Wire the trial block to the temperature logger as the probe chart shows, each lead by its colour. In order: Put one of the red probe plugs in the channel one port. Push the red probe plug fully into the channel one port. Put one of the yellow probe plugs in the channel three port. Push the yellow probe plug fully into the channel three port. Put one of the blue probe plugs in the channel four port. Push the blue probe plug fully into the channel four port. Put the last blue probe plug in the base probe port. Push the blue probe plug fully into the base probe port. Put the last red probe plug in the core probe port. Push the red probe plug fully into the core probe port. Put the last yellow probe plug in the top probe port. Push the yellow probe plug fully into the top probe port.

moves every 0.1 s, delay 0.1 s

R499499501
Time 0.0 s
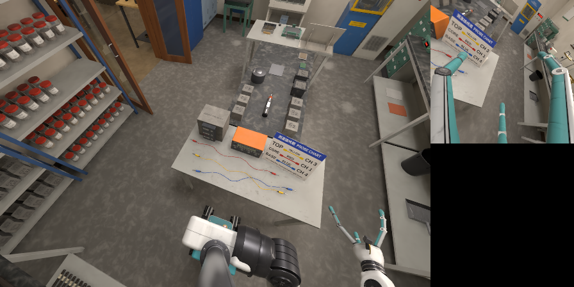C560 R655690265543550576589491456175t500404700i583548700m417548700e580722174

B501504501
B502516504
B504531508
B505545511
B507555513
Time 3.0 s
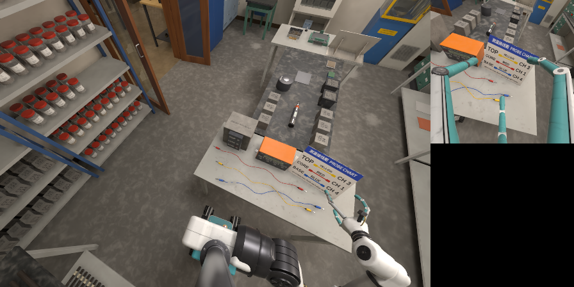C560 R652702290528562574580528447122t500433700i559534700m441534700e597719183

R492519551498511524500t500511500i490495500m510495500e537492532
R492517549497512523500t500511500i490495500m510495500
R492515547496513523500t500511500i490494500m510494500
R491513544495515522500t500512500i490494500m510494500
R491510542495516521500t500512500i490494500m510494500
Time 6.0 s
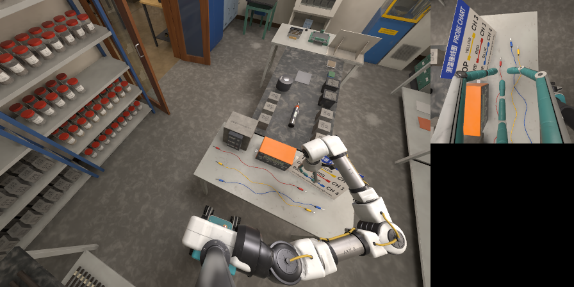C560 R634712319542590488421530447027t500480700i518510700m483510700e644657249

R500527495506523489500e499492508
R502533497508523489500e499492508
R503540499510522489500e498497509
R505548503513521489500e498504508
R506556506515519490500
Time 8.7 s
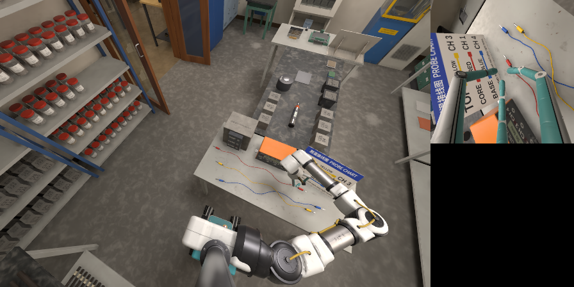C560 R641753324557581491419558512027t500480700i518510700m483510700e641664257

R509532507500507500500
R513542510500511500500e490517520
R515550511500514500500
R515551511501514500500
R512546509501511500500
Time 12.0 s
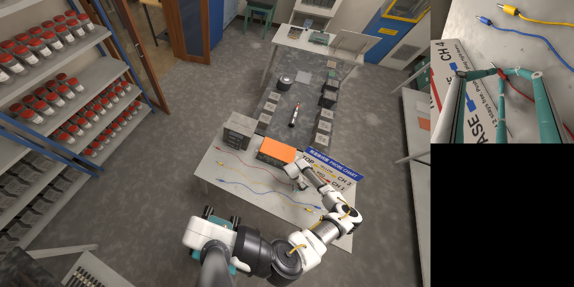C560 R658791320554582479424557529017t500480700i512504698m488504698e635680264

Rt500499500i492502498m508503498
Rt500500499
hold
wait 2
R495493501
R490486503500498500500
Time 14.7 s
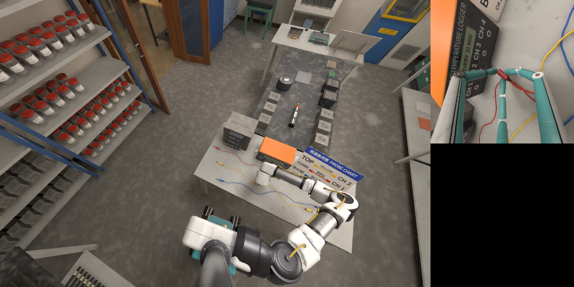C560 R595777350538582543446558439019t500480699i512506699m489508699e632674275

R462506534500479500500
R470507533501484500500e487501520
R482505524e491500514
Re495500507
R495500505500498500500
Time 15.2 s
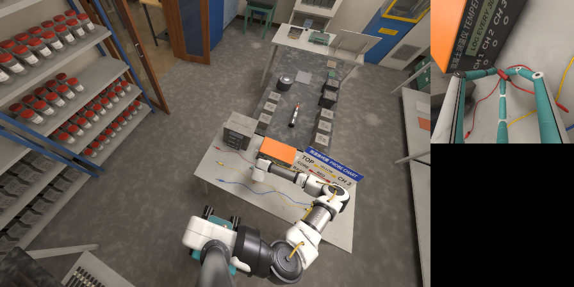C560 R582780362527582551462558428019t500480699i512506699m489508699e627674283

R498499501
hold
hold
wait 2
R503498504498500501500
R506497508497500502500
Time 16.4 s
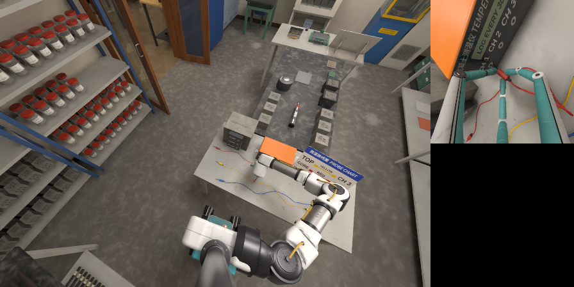C560 R584780367525584549461555426019t500480699i512506699m489508699e626673284

R503499509
R503499506
hold
hold
hold
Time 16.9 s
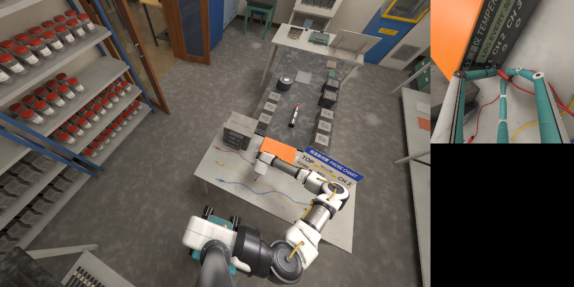C560 R585780369525584548462554425020t500480699i512507699m489510699e626673285

R499499500i494499498m506498498
R499499499i498499499m502499499
Ri501500500m499500500
R498499498t500498500m499500500
R496499494t500497500i501501500m499501500
R494499490501499499500t500498500i501501500m499501500
R491500483502499499500t500501500i501501500m499501500e504501494
R488500478503499499500e504503493
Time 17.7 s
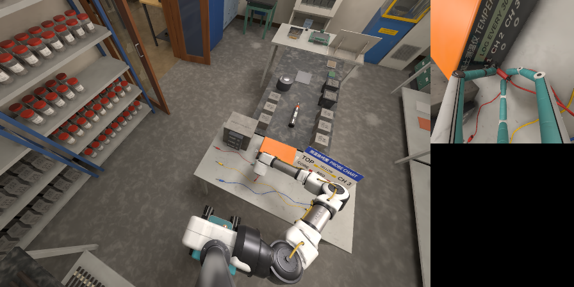C560 R584780368525584548462555425025t500478699i514509699m487511699e626673284

R487500475503499499500t500501500i504502500m496501500e504503493
R487501477503499499500m496500500
R490503483t500499500m496499500
R494506489501500499500t500499501
R497508495
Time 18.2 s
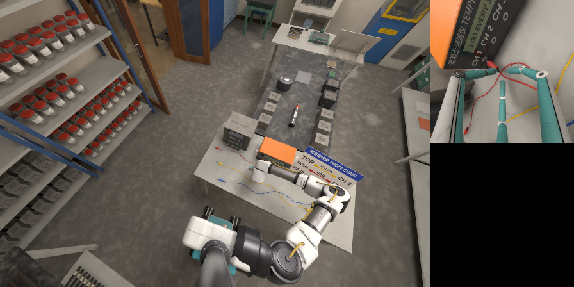C560 R580780360525582552463558427030t500479699i518511699m482511699e627674282

R499507499
R500504502
R501501504
R501498505
R501495504
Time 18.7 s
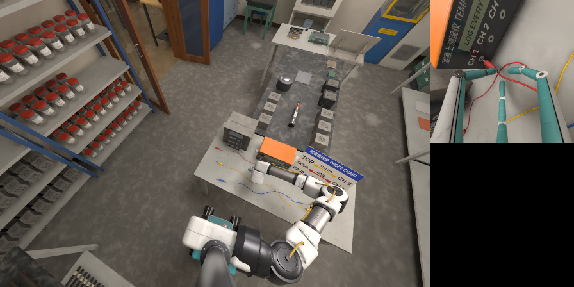C560 R581782360526581552464558427030t500479700i518511699m481511699e627676282

R501494505t500499500
R502494505
R503495506t500496500
R503496507t500495501
R504497509t500493502
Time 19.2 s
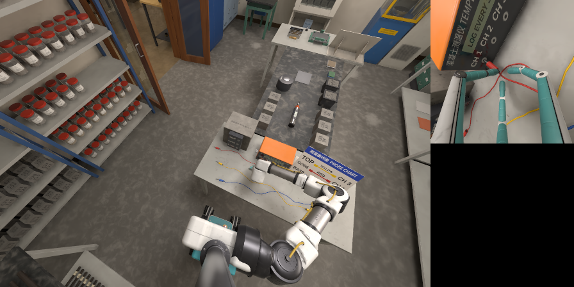C560 R582781361526582552464558427027t500483698i518511699m481511699e627675283

R504498510t500492502
R505499510t500492502
R505499511t500490503
R506499512t500488503
R507500513t500485504
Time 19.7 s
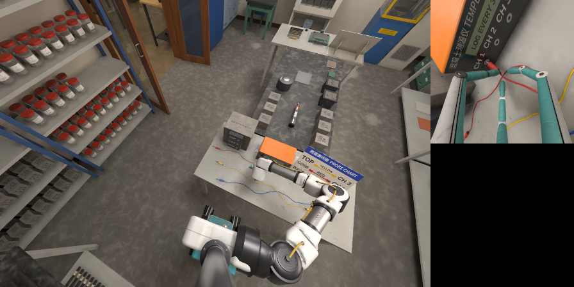C560 R583781364526582551464557427025t500486697i518511699m481511699e627675283

R507500512t500482505
Rt500479506
Rt500476506
Rt500473507
Rt500471507
Rt500469507
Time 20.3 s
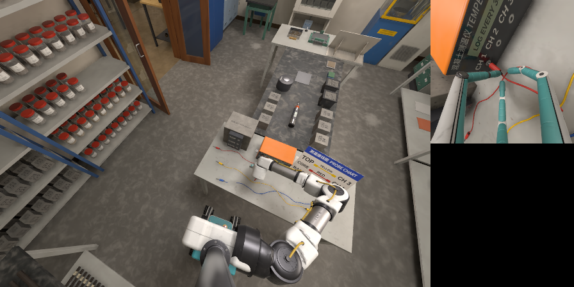C560 R584781366525582551464557427023t500489696i518511699m481511699e627674284

Rt500468507
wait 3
Rt500476504
hold
R502499504t500494502i499499500m501499500e500497501
R500498499t500502499i493496498m507496498e501498499
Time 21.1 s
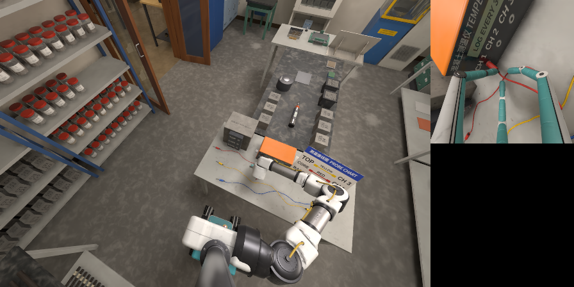C560 R584781366525582551464557427028t500481699i518511699m481511699e627674284

R495493490t500508498i487493496m513493496e504496496
R489485477t500509497i486492495m514492495e507494492
R491475466500502500500t500495502i506503502m494503502e512490486
R502468460500506500500t500491503i511506504m489506504e517485479
R519470458500512500500m490506504
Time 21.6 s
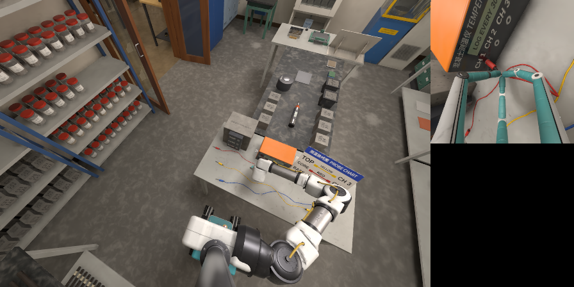C560 R582778360526582552463558427006t500488697i507504696m492504696e628673281

R533478456500518500500
R541487456500522500500
R543493457500524500500e516496468
R543496459500526500500
R542498461499526499500
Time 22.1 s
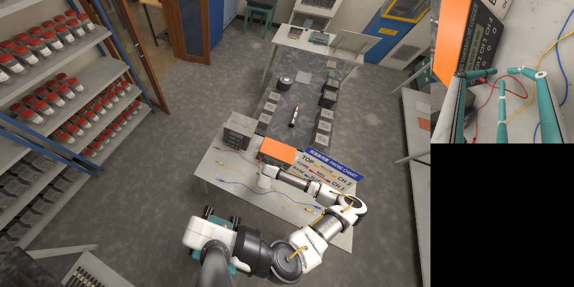C560 R594770344536582545448558437027t500480699i517510699m483510700e635669270

R540500463499526499500
R539501464499526499500
R539501466500526500500
R538502466500526500500e508498477
R539502466500526500500e507497477
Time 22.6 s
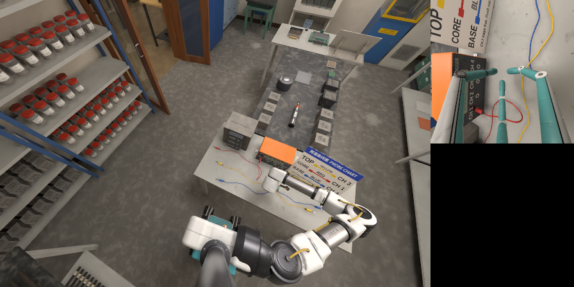C560 R611770328549582529429557458027t500480699i517510699m483510700e639670260

R539503467500526500500e507497477
R540504466500526499500e507497476
R540505465500526500500
R542506464500526500500
R543508463499526500500
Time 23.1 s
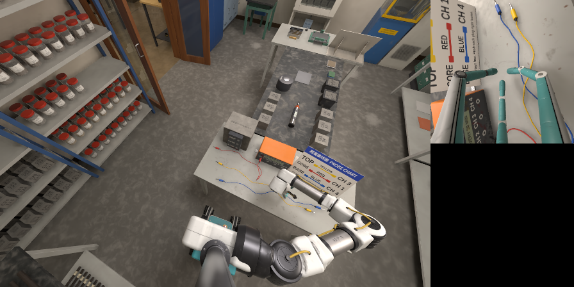C560 R629772313557582509419557488027t500480699i517510699m483510700e642668249

R546511461499526500500
R547514459500525500500
R544517460500522500500
R537518465500517499500
R526515474500511500500
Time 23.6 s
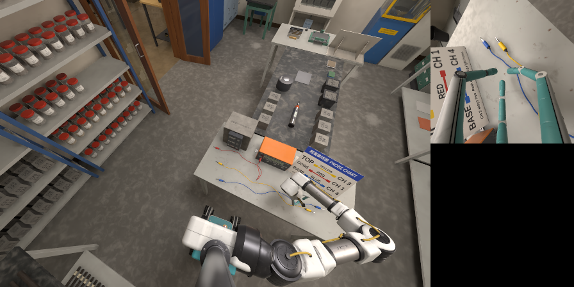C560 R645777298556582491419557513027t500480699i517510699m483510700e643668241

hold
R506503493
R501500497
hold
hold
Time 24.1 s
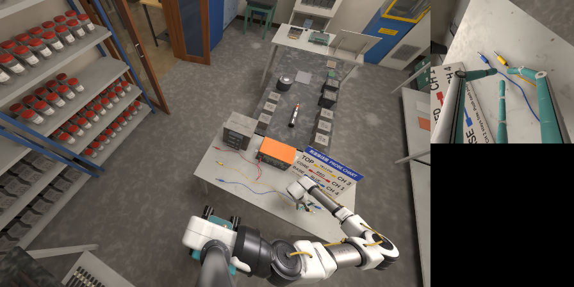C560 R652781291555582486420557521027t500480699i517510699m483510700e644669237

R508500492500500499500e501495496
R517503485e502493488
R525509479
R527515477
R520518482
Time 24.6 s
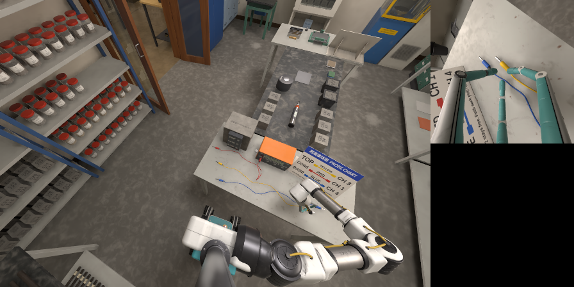C560 R657783287556582486421558521027t500480699i517510699m483510700e644667235

R511518490
R503517496
R500515499
R499510499
hold
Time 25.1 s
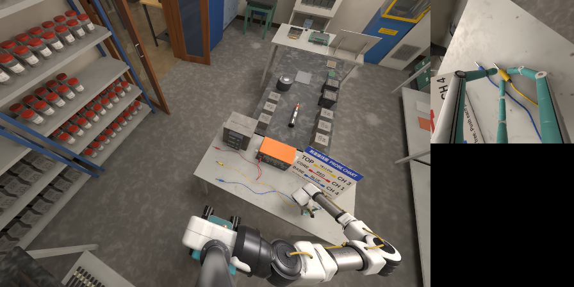C560 R662790284556582485421558521027t500480699i517510699m483510700e644669233

hold
hold
Ri491496501m509496501
Ri485494496m516494496
Ri488495496m513495496
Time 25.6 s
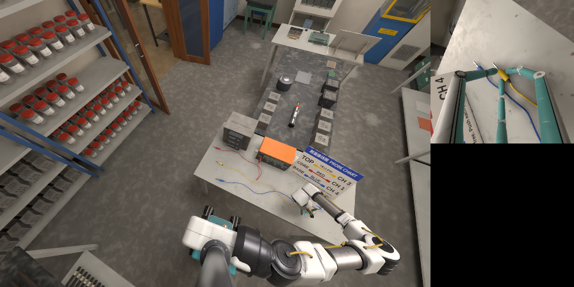C560 R662791284556582486421558521019t500480699i513506699m487505700e644669234

Ri491500497m509500497
Rm509502498
hold
Rm508501498
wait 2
R496493502
R493487506500499500500
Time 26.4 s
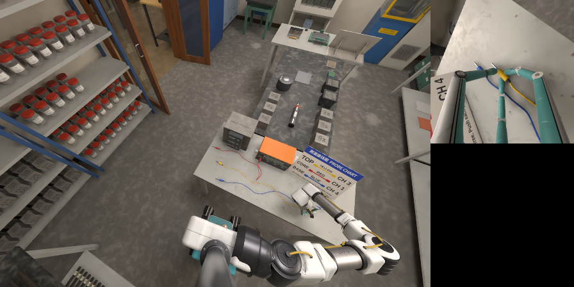C560 R662791284556582486421558521017t500480699i512505699m488505699e644669234

R484479513500494499500
R476474520500488499500
R468473527500482499500
R463475531500478500500
R461480533500476500500
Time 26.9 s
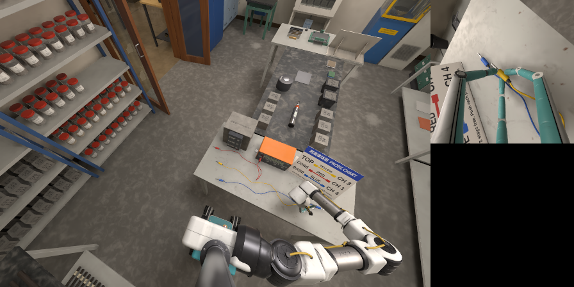C560 R656784290557582491419558513018t500480699i512506699m488506699e644668234

R461484532500476500500e500497511
R462488531500475500500
R464490531500475500500
R465492531500475500500
R466493530500475500500
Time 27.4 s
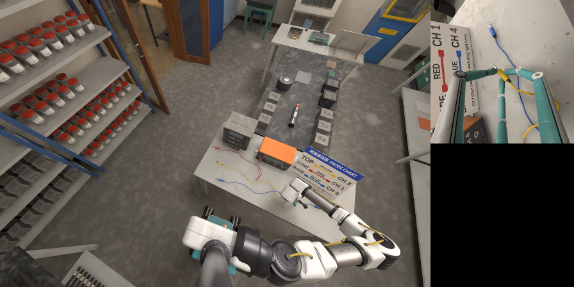C560 R641778304557582510419558486018t500480699i512506699m488506699e644667238

R467494530500475500500
R468495530500475500500
R469497531501475500500e499498510
R469498532501475500500
R469498533501475500500
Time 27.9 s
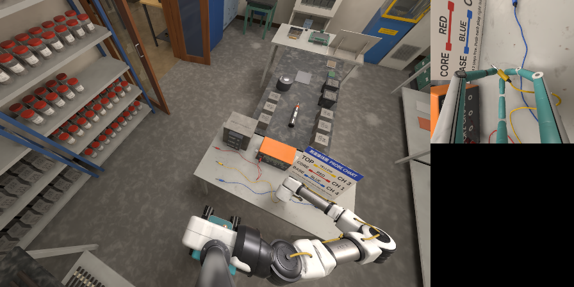C560 R629777317550582528429557460018t500480699i512506699m488506699e643668243

R469499534500475500500
R469500537500475500500
R469501540500475500500
R470503544501475500500e495500522
R472504547501476500500
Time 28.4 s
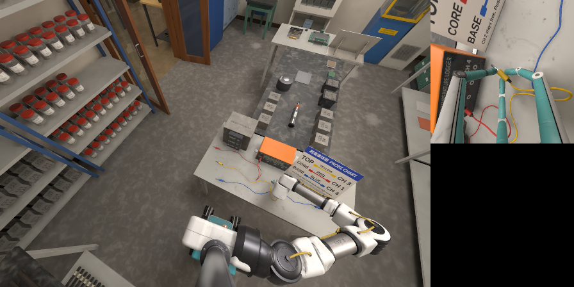C560 R617777332538582543446558439018t500480699i512506699m488506699e642668249

R478505545501480500500
R484506539500486500500
R490504527500491500500
hold
hold
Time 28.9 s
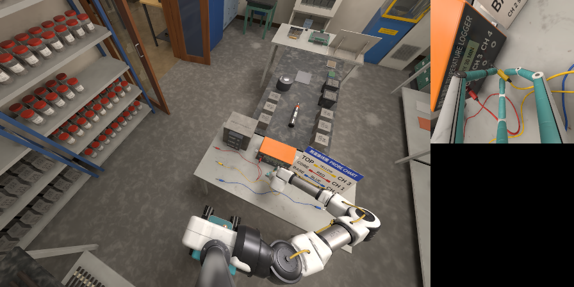C560 R608780349527582551463558427018t500480699i512506699m488507699e639668259

hold
hold
hold
hold
R502498504498499501500
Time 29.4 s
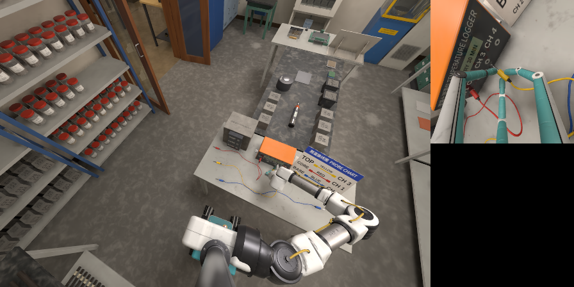C560 R608780350526582552464558427018t500480699i512506699m488507699e639669260

R504498509495498502500
R506497513495497503500
R504497512495498503500
R504497511e499492507
R504497511
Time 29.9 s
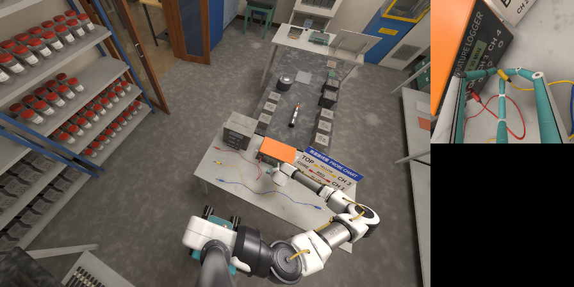C560 R609780353522585548464553423018t500480699i512506699m488507699e639667261

R505498511
R504499510
R503499507
hold
hold
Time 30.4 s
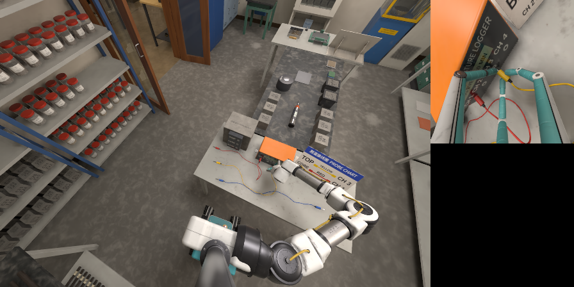C560 R611780357521586547464552422019t500480699i511507699m488508699e638665264

R500498502
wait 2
R499498500i496499499m504498499
Ri500499500m500499500
Rt500499500i501500500m499500500
R498499498t500498500i501500500m499501500
R496499494501500499500t500497500i502501500m498501500
R493500489t500497500i502502500m498502500
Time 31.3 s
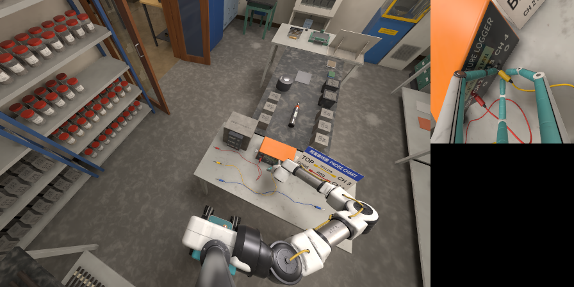C560 R611780357521586547464552422022t500479699i513508699m486509700e638665264

R490500481503501498500t500499500i502502500
R487500476504502498500t500501500i504502500m496502500
R485500474504503498500m497501500
R486500475504503498500m497500500
R489502482e501505493
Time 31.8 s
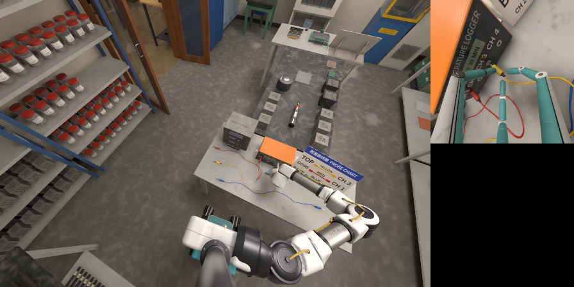C560 R608780350524583550463556425030t500478699i518511699m482512700e639668259

R493506488i501500500e500504497
R497507495
R499507499
R500504503
R501501504
